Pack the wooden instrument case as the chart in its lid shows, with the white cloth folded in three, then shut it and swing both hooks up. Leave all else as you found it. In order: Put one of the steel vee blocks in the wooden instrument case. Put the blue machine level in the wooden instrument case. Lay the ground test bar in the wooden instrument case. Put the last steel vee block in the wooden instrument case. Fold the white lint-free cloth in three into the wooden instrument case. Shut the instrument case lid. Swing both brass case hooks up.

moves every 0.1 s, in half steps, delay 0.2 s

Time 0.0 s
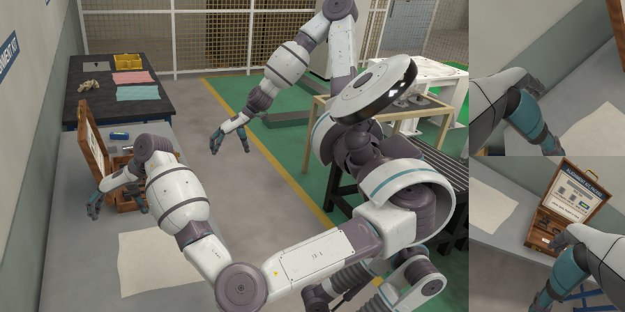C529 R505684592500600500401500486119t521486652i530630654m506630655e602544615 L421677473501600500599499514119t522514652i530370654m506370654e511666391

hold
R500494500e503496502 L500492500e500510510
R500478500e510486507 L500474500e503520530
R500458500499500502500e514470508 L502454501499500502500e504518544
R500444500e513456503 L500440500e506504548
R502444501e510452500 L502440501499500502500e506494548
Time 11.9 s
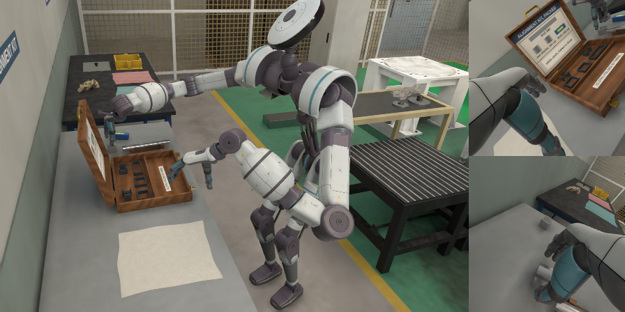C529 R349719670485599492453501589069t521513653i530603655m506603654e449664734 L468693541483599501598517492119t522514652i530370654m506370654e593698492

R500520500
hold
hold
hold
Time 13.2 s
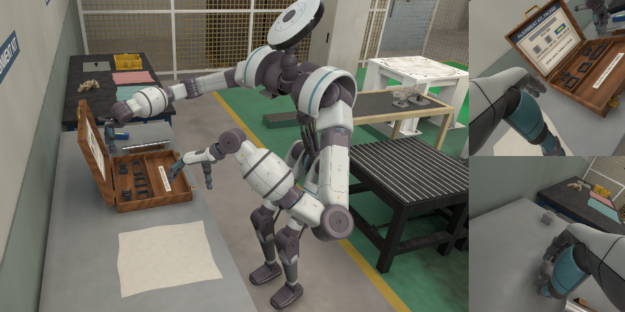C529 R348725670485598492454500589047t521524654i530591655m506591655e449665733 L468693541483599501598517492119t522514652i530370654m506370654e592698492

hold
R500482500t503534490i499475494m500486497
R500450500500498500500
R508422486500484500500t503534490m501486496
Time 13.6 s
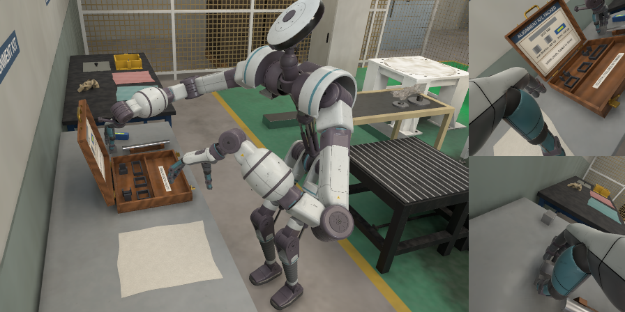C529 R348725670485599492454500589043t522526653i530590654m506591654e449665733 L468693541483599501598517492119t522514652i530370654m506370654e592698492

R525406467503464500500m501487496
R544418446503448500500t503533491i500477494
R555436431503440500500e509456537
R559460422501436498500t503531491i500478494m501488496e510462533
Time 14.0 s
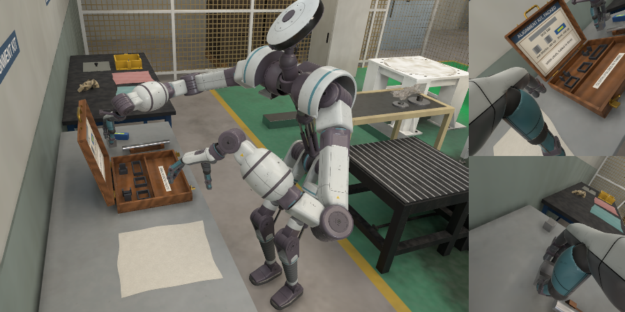C529 R351710666486599491440499580043t521526653i529590655m506590655e450658739 L467693541483599501598517492119t522514652i530370654m506370654e592698492

R558470421501436498500t502530492i500479495e511466528
R556478427501436498500t502529492m500489497e511470526
R555482428501434498500i500480495e510474523
R553486430501434498500e508480519
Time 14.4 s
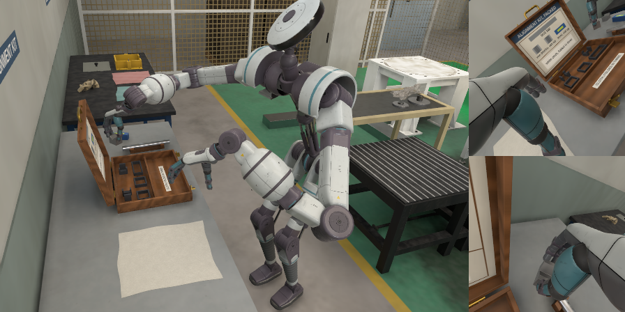C529 R363702650491599488411498546043t521525653i530589655m506590655e452651744 L468693541483599502598517492119t522514652i530370654m506370654e593698492

R551482430500434500500e508480516
R548486431499434502500t502529493e506484512
R545490431499434502500e502490507
R543496430500434500500e495500496
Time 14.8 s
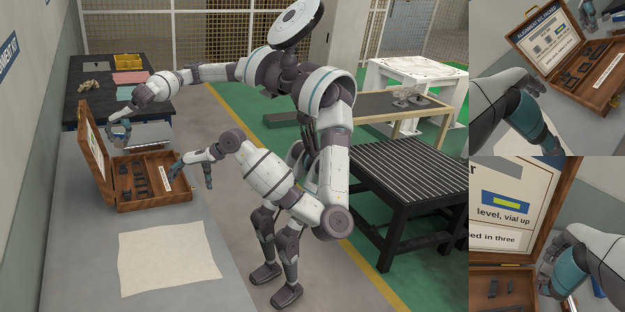C529 R374700635497599488400497501044t521525653i530589655m505590655e453648747 L468693541483599501598517492119t522514652i530370654m506370654e593698492

R542496429499434502500t502528493e493506490
R540494428499434502500e489510484
R540494428499434502500e485514476
R542498429499434502500e481518468
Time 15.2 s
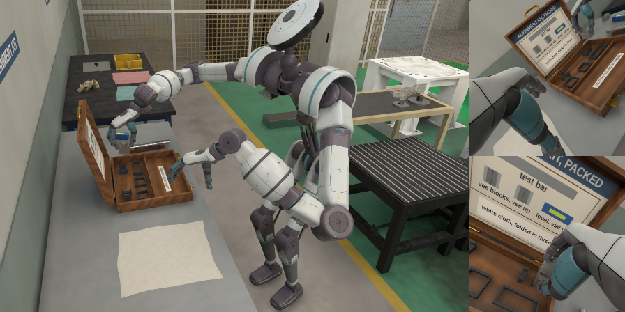C529 R383699621501599489411496455044t521525653i530589655m505590655e452649745 L468693541483599501598517492119t522514652i530370654m506370654e592698492

R541496426498434503500
R543498424498434503500
R545498421497434500500
R548500421497434500500
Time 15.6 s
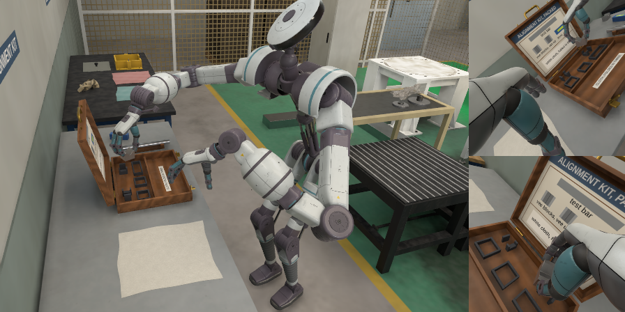C529 R392699604504599490445494416044t521525653i530589655m505590655e447654737 L468693541483599501598517492119t522514652i530370654m506370654e592698492

R548502418497436500500
R550506415499436502500
R554512410499434502500
R554524410496436502500e473540397
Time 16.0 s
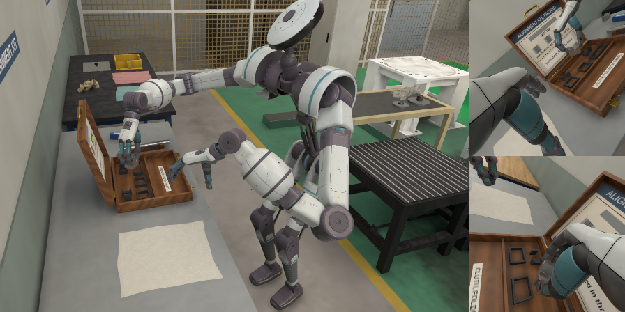C529 R401700590507599492482493402044t521525653i530589655m505590655e441663722 L468693541483599501598517492119t522514652i530370654m506370654e592698492

R551540413497440500500e479540396
R540552435499454502500e489536416
R522558464499472502500e500532450
R507546490500488500500e506520482
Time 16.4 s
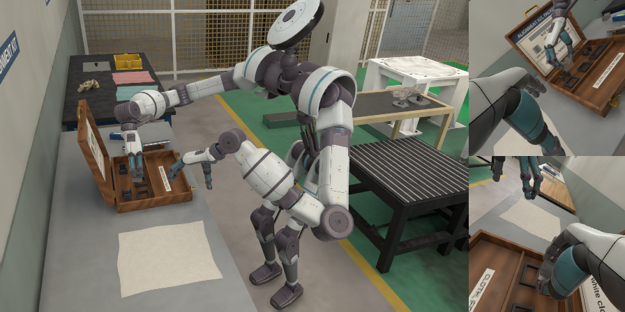C529 R412709571509599494530491405044t521525653i530589655m505590655e437671701 L468693541483599501598517492119t522514652i530370654m506370654e592698492

R503524502e505510496
Re502502501
hold
R501496498
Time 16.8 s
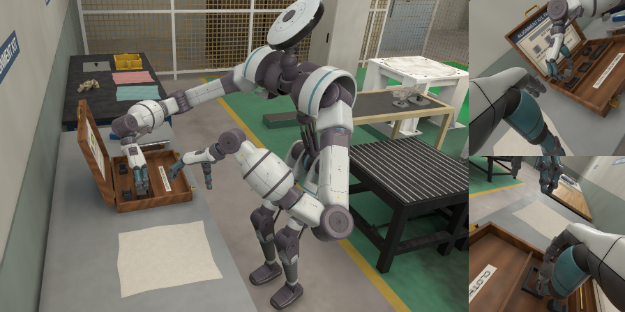C529 R413715570509599494535491407044t521525653i530589655m505590655e438674699 L468693541483599501598517492119t522514652i530370654m506370654e592698492

hold
hold
R502498501499500502500
R506500502498502503500
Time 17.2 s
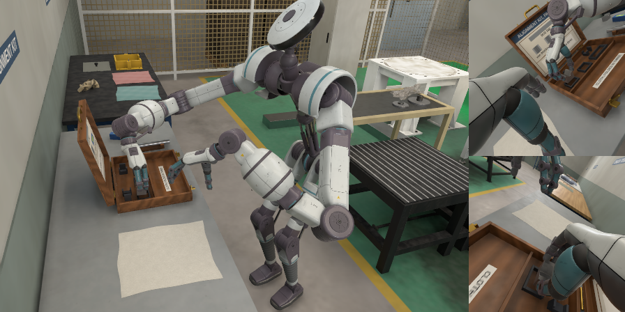C529 R413715569509599494535492407044t521525653i530589655m505590655e438674699 L468693541483599502598517492119t522514652i530370654m506370654e593698492

R509504504498502503500
R511504506498502503500
R509504504498502503500
R505504504
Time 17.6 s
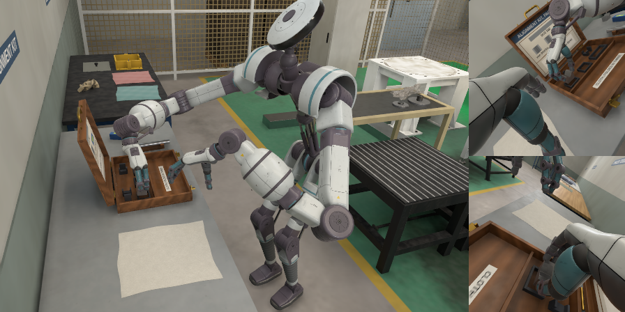C529 R414716570508599493534491406044t521525653i530589655m505590655e439675701 L468693541483599502598517492119t522514652i530370654m506370654e593698492

R502506501
R500504500
R502502501
R502498507
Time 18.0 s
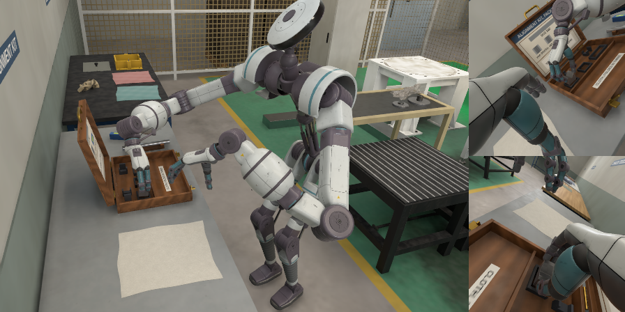C529 R415718570506599492533491406044t521525653i530589655m505590655e439675702 L468693541483599502598517492119t522514652i530370654m506370654e593698492

R504498508
R504498505
R502502501
R500504497504500498500t503529492m501489496
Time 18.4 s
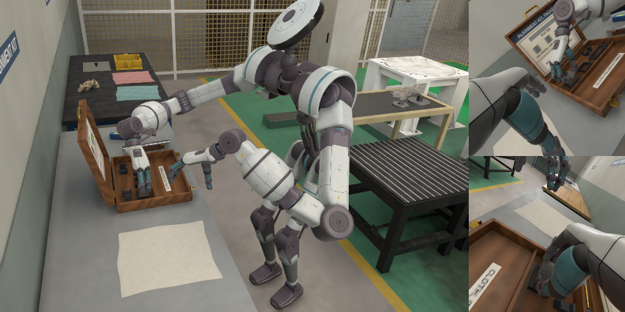C529 R416719571506599492533491406044t521525653i530589655m505590655e440675703 L468693541483599501598517492119t522514652i530370654m506370654e593698492

R498506496508500496500
R498506493510498493500
R496508495510498493500t503531492i499480495
R498508493512500494500
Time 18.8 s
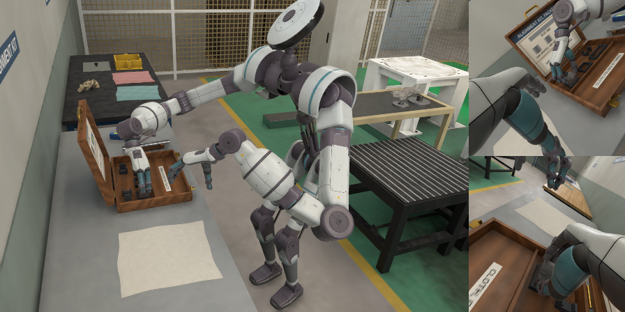C529 R415720571508600496533493406044t521525653i530589655m506590655e439676700 L468693541483599501598517492119t522514652i530370654m506370654e593698492

R498506493512500494500
R498504496508500496500
R500504497
R500504500
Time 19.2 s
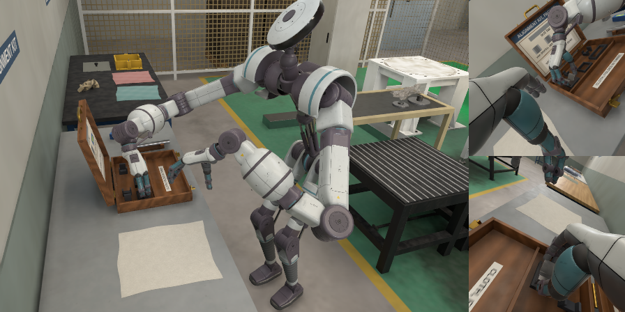C529 R415723570514599504534499406044t521525653i529589655m506590654e437676694 L468693541483599501598517492119t522514652i530370654m506370654e592698492

hold
hold
hold
Rt502518496i500488497m500493498
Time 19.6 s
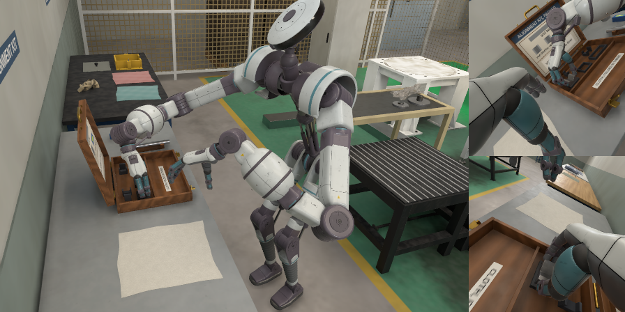C529 R415723570514599504534499406046t521524653i529590655m506590655e437676694 L468693541483599501598517492119t522514652i530370654m506370654e593698492

Rt500502500i500499500m500499500
Rt500499500i500501500m500501500
R502496501
R500472503t500500499i500501500m500501500
R496442505500502500500t500499500i500501500m500501500e488472509
R487418523500516500500t500497500i500503500m500504500
R479416547500532500500t500497500m500503500
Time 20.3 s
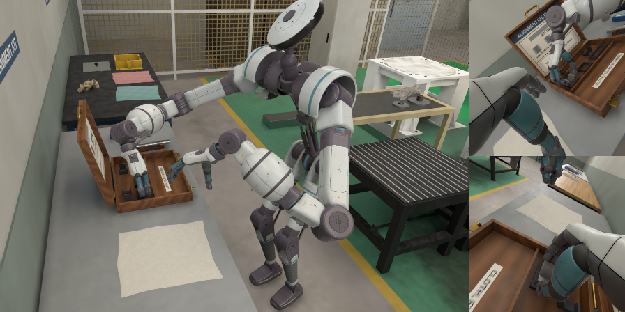C529 R414715570514599504532499405049t521523653i529592655m506592655e436673695 L468693541483599502598517492119t522514652i530370654m506370654e593698492

R465434576499548502500t500499500
R456454594499556502500
R451470604500562503500
R453478605500566503500
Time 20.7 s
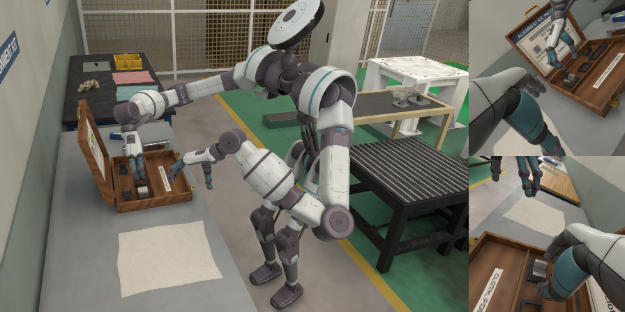C529 R408703583513599500503500400053t521521653i529594655m506595655e438665713 L468693541483598502598517492119t522514652i530370654m506370654e593698492

R455484599500566503500t500501500e539438613
R456486594500566503500
R458488591500566503500
R459492590503568502500
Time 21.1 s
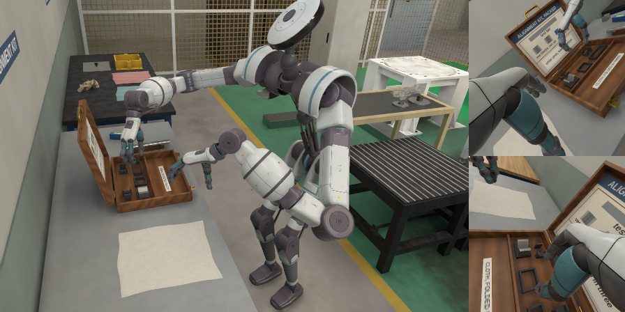C529 R398699606510599494452500412052t521521653i529594655m506595655e446653736 L468693541483598502598517492119t522514652i530370654m506370654e593698492

R459494587503568502500
R458494584503568502500
R461496584503568502500
R462494582503568502500
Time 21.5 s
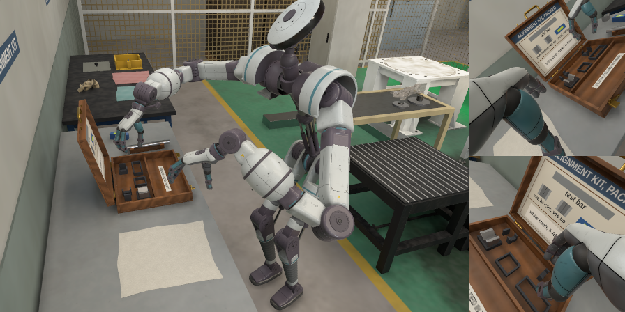C529 R389698624506600492417500445052t521522653i529594655m506595655e453643749 L468693541483598502598517492119t522514652i530370654m506370654e593698492

R461496581506568502500
R461496581506566502500
R462498579504566501500
R461498581506568499500
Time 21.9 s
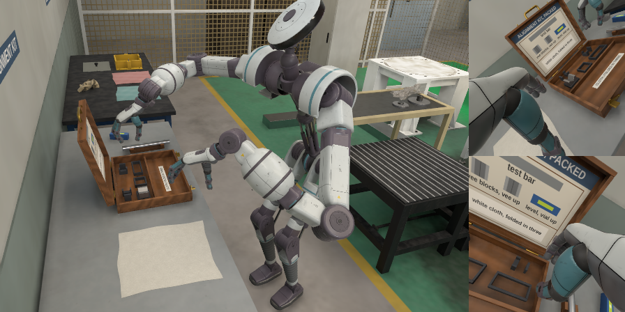C529 R382697639501600492401500483052t521522653i529594655m506595655e457638754 L468693541483598502598517492119t522514652i530370654m506370654e593698492

R461500581506568499500
R460502582507568498500e488510486
R458502584507568498500
R457502583507568498500
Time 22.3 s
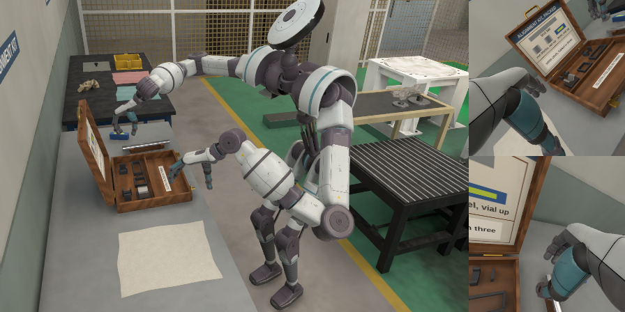C529 R375696656499600493405501531052t521522653i529594655m506595655e457638753 L468693541483599501598517492119t522514652i530370654m506370654e593698492

R457504586507568498500
R458508588507568498500
R455510592505568496500
R454512593505568496500
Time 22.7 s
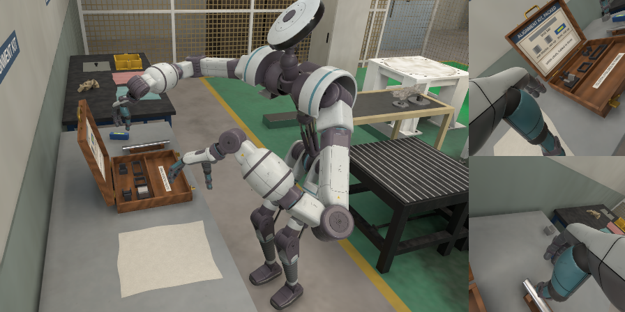C529 R366696674497600497430501572052t521522653i529594655m506595655e454641750 L468693541483599501598517492119t522514652i530370654m506370654e592698492

R450516598505566496500e480522470
R452526599504564495500
R453538598502562497500
R460554585502554497500
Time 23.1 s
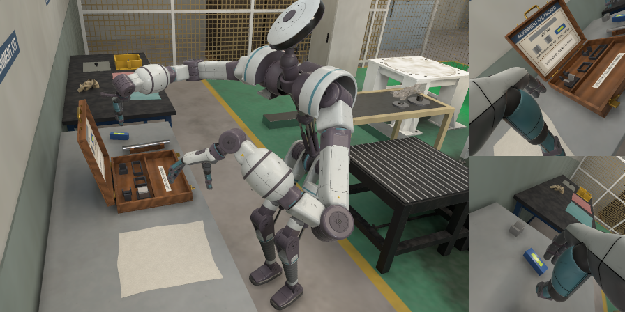C529 R356699695499600499471501596052t521522653i529594655m506595655e451645745 L468693541483598501598517492119t522514652i530370654m506370654e593698492

R472566557502538497500
R486566525504522498500
R498544506503510500500
hold
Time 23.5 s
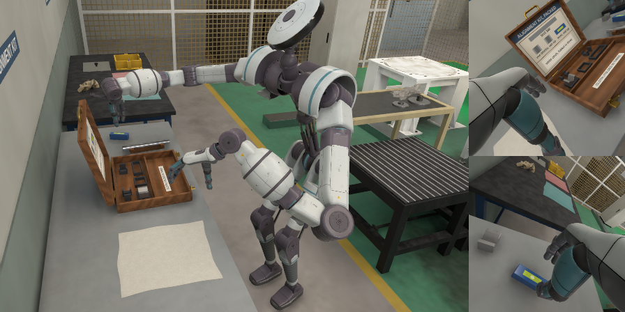C529 R350712708500600500500500600052t521522653i529594655m506595655e448652739 L468693541483599501598517492119t522514652i530370654m506370654e593698492

hold
R501502498
R498508499
R490530497
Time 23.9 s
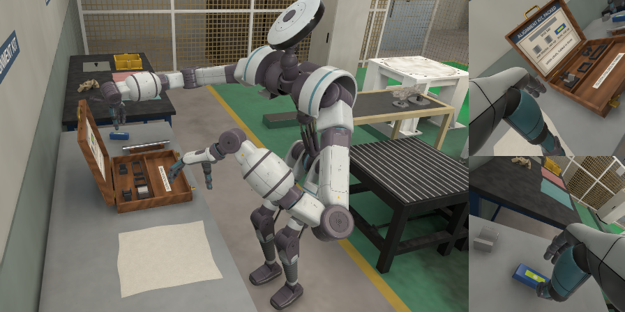C529 R350713708500600500501500600052t521522653i529594655m506595655e448653739 L468693541483598501598517492119t522514652i530370654m506370654e593698492

R482554497
R487566497e493522480
R494558501
R500534500
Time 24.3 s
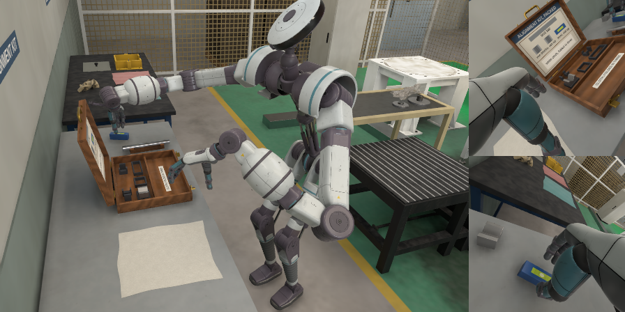C529 R348722707501600500501500600052t521522653i529594655m506595655e447657735 L468693541483599501598517492119t522514652i530370654m506370654e593698492

hold
R500498500
hold
Rt500501500i501498500m500498500
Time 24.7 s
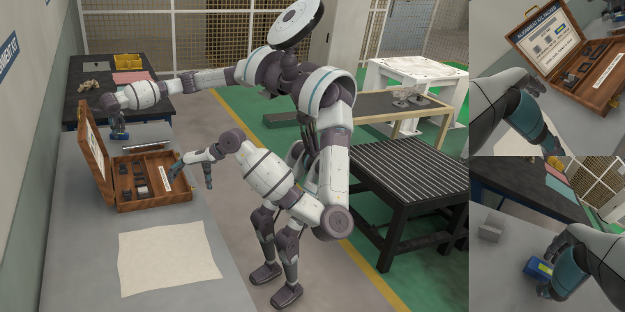C529 R348726707500600500501500600052t521522653i529594655m506595655e447658735 L468693541483598501598517492119t522514652i530370654m506370654e592698492

Rt500505500i501494500m500494500
Rt500508500i500491500m500491500
Rt500511500i500489500m500489500
Rt500510500i500489500m500489500
Rt500510500m500489500
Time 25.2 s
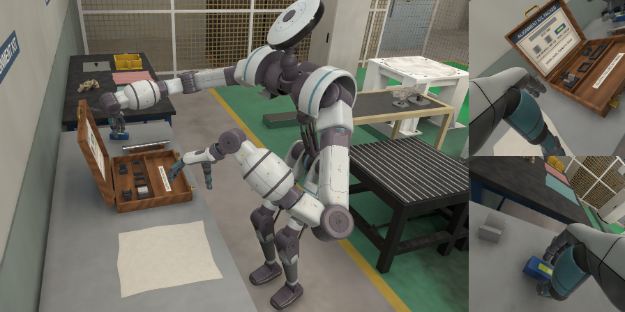C529 R348727707500600500501500600039t521527653i530587655m506588655e447658735 L468693541483599501598517492119t522514652i530370654m506370654e593698492

Rt500509500i500494499m500494499
Rt501510497i500492497m500496497
Rt503523492i499484494m501492495
Rt504532487i499478491m501488494
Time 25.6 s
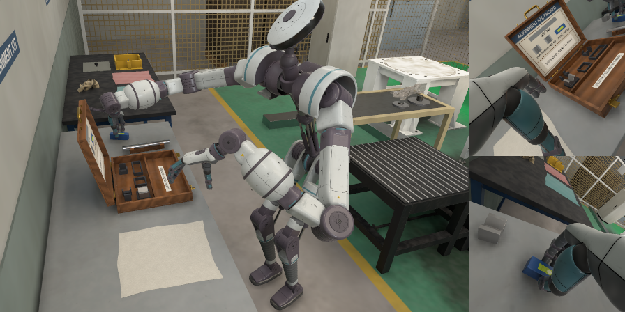C529 R348726707500600500501500600026t521534654i530580655m506580656e447658735 L468693541483599501598517492119t522514652i530370654m506370654e593698492

R500494500t504532488i499478492
R500466500500498500500t504533488i500477492m500487495
R502436494500494500500
R515416474502480501500
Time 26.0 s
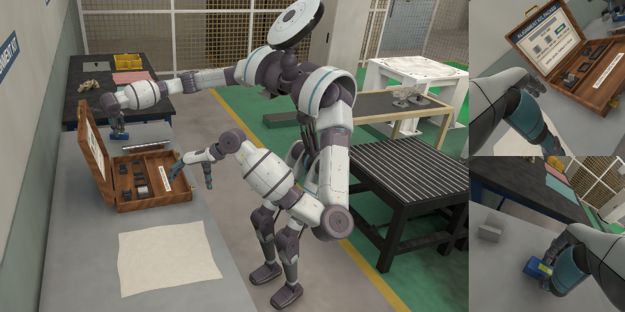C529 R348726707500600500501500600023t521535653i530579654m506580654e447658735 L468693541483599501598517492119t522514652i530370654m506370654e593698492

R533418447503464500500
R544432426504452501500
R551452410504446501500e515464534
R554470406502442501500e514470531
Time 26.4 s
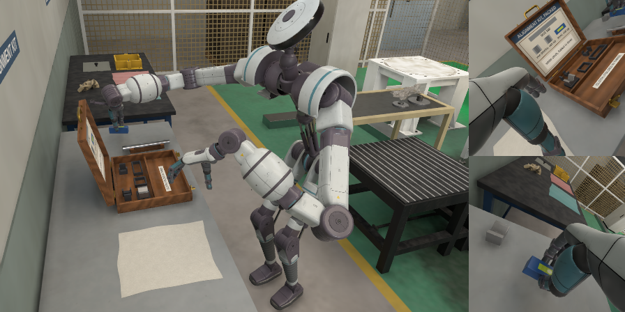C529 R351711700499600501483498598023t521535653i531579654m506580654e450651741 L468693541483599501598517492119t522514652i530370654m506370654e593698492

R554476406502438501500e515474529
R556482407502436501500e517478528
R555484408500436503500e515478524
R552488412500436503500e515478524
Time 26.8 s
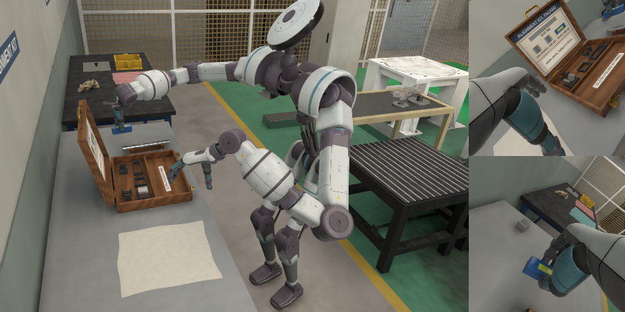C529 R362705681496600504444495583023t521535653i531579654m506580654e452646747 L468693541483599502598517492119t522514652i530370654m506370654e592698492

R552490412499436504500e513478520
R551492410499434504500
R552492412499434504500
R555496408498436503500
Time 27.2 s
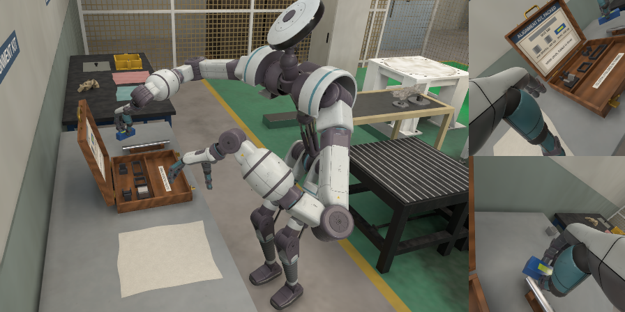C529 R374703660491600503411491544023t521535653i531579654m506579654e455642751 L468693541483599502598517492119t522514652i530370654m506370654e593698492

R554498406496436505500
R554504406495438504500
R553512407495440504500
R550530412496446502500
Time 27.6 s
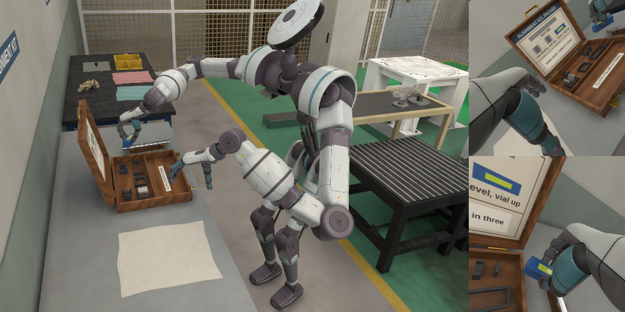C529 R384703641488599497401488501023t521535653i531578654m506579654e456642752 L468693541483599501598517492119t522514652i530370654m506370654e593698492

R544550423496454502500e494524485
R528560451496468502500
R511556478497482500500
R502538497
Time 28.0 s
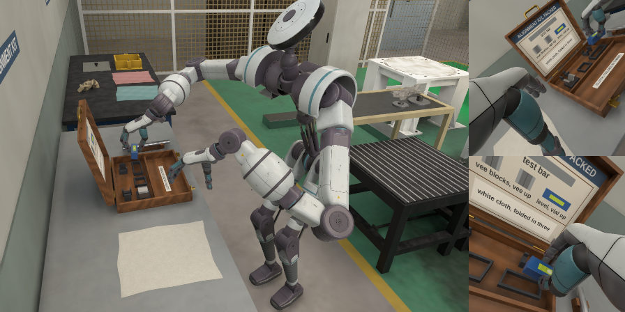C529 R393710626488599493405486471023t521535653i531578654m506579654e455647750 L468693541483599501598517492119t522514652i530370654m506370654e593698492

hold
hold
hold
hold
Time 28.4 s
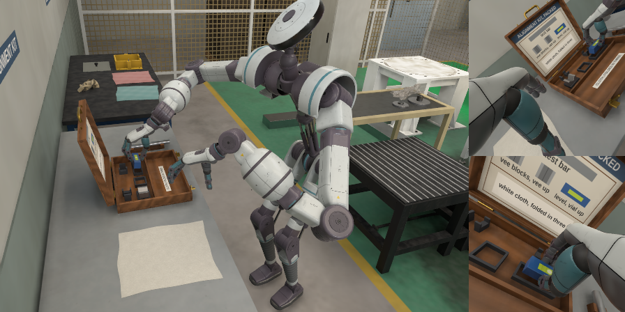C529 R393717625488599491407486467023t521535653i531578654m506579654e456648749 L468693541483599501598517492119t522514652i530370654m506370654e592698492

R500498500
R501498498499500502500
R504500495
R505502494498502503500
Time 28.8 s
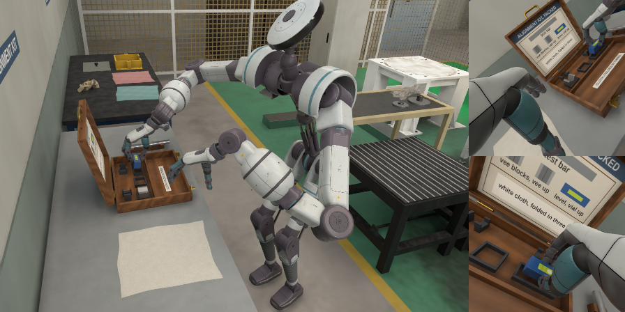C529 R393717625488599491407485467023t521535653i531578654m506579654e456648749 L468693541483599501598517492119t522514652i530370654m506370654e593698492

R508504493498504503500
R509504492499504504500
R506504495
R502506497499500502500
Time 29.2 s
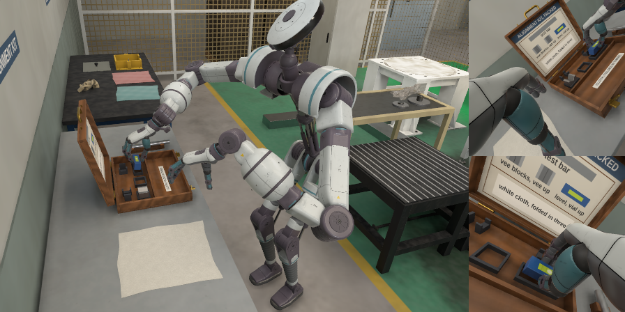C529 R394718623486598490406483469023t521535653i531578654m506579654e456650749 L468693541483599501598517492119t522514652i530370654m506370654e593698492

R500504500
R502502501
R504500505
R505498506
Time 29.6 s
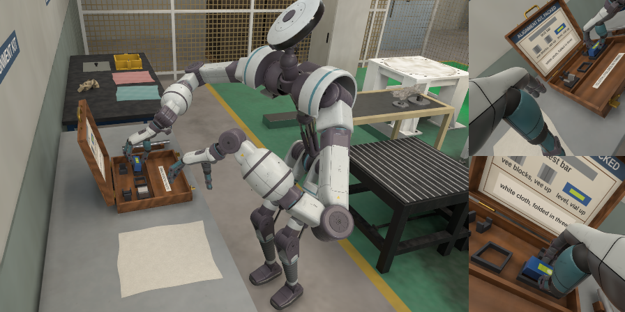C529 R394720623485598489406482469023t521535653i531578654m506579654e456651748 L468693541483599501598517492119t522514652i530370654m506370654e593698492

R505498506
R502500504
R499504502502500497500
R497506498505500494500
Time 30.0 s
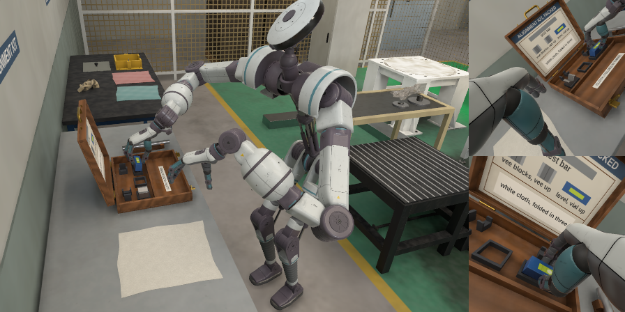C529 R395720624485598489407482469023t521535653i531578654m506580654e456650749 L468693541483599502598517492119t522514652i530370654m506370654e593698492

R496508495507500490500t505534488i498477492
R495508494510500487500
R495508494510500487500
R496506495508500489500
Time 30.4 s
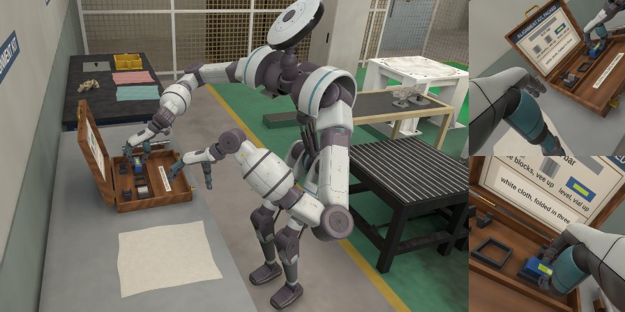C529 R394723623491599494406490468023t521535653i529579655m506580654e454653746 L468693541483599501598517492119t522514652i530370654m506370654e593698492

R498506496507500490500
R500506497
R500504500
hold
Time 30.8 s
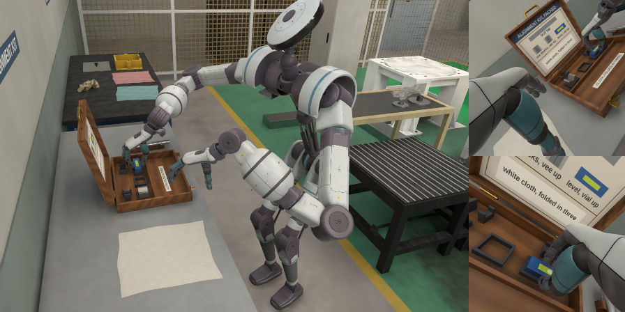C529 R394724623498600498405497468023t521535653i529579655m505579654e453655743 L468693541483599501598517492119t522514652i530370654m506370654e592698492

hold
hold
R502504501t502519495i500487496m501493498
Rt500502500i500499500m500499500
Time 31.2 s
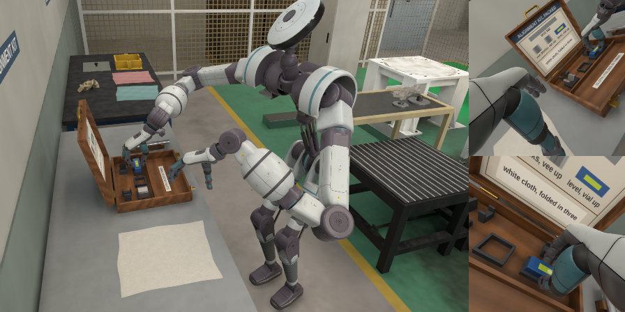C529 R394724623498600498405497468023t521535653i529579655m505579654e453655743 L468693541483599501598517492119t522514652i530370654m506370654e593698492

R502502501t500499500i500501500m500501500
R502496501
R500474500t500499499i500500499m500500499
R499448502500502500500t500499500m500500499
